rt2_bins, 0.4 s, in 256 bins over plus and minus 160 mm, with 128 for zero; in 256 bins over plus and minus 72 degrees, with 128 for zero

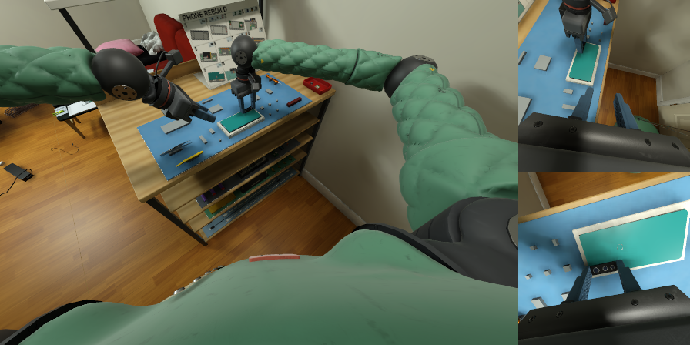R 758 -124 44, 0 0 -100, -41 91 0, 45. L 580 29 174, 27 -61 -74, -91 -41 0, 38. Base. Camera 132 -16 504, 54 -13 -83, -24 -97 0

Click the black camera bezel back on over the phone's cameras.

0 128 129 126 128 128 128 115 128 128 128 128 128 128 167 128 128 128
